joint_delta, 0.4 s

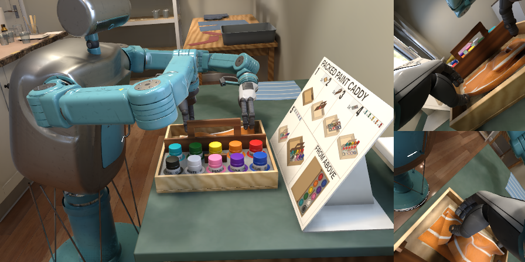R joints 113 20 -86 112 98 -77 -5, 418 -11 65, 5 -35 -93, -12 93 -36, 30, tips 15 24 124, 21 70 125, 4 69 125. L joints 95 32 -75 83 116 -50 -46, 603 20 62, 5 -35 -93, -12 93 -36, 33, tips 15 -23 124, 21 -71 125, 4 -71 125. Torso joints 137. Base. Camera 644 -980 518, -18 89 -42, 98 17 -7

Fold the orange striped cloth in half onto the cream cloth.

R490536534518515526484511t500493500i500507500m500508500 L555481469490477464554512t500507500i500492500m500493500 B500500500
